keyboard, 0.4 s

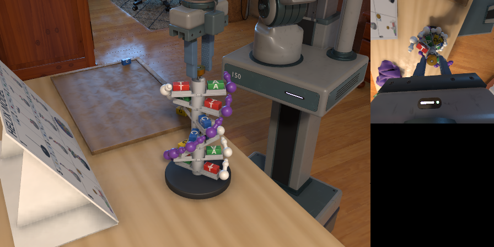R 23 325 713, 0 100 0, 68 0 74, 33. Camera 598, -1 54 84, 100 1 0

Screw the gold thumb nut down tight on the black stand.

> w1 q48
